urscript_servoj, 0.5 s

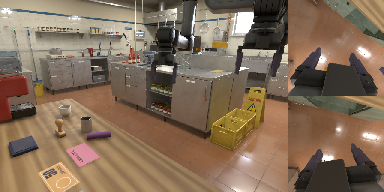R joints -1 0 3 102 0 -101 -4, 426 -270 223, 0 0 -100, 0 -100 0, 94. L joints 22 -7 -18 85 3 -107 16, 529 84 303, 0 0 -100, 0 -100 0, 94. Torso joints 771. Base. Camera 1208 -23 392, -87 -39 -30, -41 91 1
servoj([-0.0176, 0.0016, 0.0578, 1.7760, 0.0072, -1.7598, -0.0649]) # right
rq_move(0) # right
servoj([0.3816, -0.1151, -0.3149, 1.4756, 0.0531, -1.8722, 0.2840]) # left
rq_move(0) # left
set_torso([0.771])
set_base([0.000, 0.000, 0.0000])

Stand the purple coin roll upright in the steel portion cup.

servoj([-0.0218, 0.0003, 0.0602, 1.7796, 0.0069, -1.7589, -0.0670]) # right
servoj([0.3798, -0.1144, -0.3182, 1.4766, 0.0534, -1.8734, 0.2862]) # left
set_base([0.026, -0.004, 0.1331])
